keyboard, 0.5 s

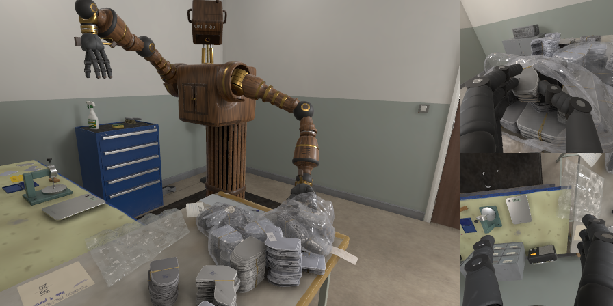R -534 -16 1103, 1 100 2, 76 1 -65, 126, tips 0 -75 145, 23 74 147, 0 74 147, -23 74 147. L 267 448 903, -31 5 -95, -92 22 32, 28, tips 0 10 142, 23 -29 147, 0 -35 148, -23 -39 152. Camera 547, 0 26 96, 100 -1 0

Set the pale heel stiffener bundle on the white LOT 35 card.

R> f2 w1 L> d8 r1 w32 k2 q1 j1 x15 thumb 0 1 2 middle -2 -7 1
